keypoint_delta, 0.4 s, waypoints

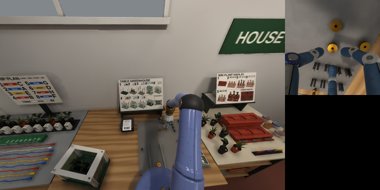R 220 731 552, 0 100 0, 19 0 98, 39, tips 0 -28 147, 24 14 147, -24 14 147. Base. Camera 806, 0 58 81, 100 0 0

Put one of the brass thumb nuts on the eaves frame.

R499549500504500494496500504t500500500i500500500m500500500 B500500500
